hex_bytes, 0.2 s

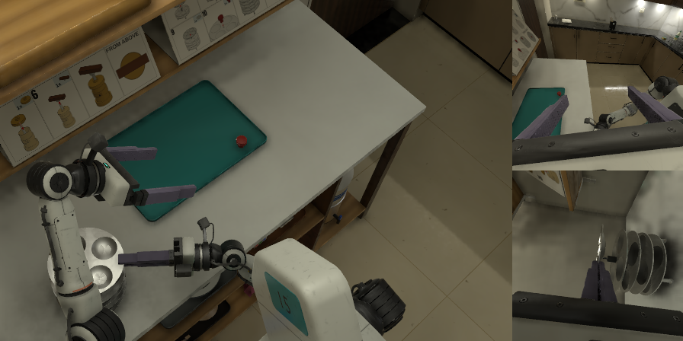R -167 1534 677, -100 -1 -10, -1 100 0, 2. L -59 1187 717, 76 50 42, 60 -27 -76, 128. Base. Camera 2466, 8 85 52, 100 -10 0

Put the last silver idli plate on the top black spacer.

7CB8288277F87F9800FF3800800800800800800000800800800
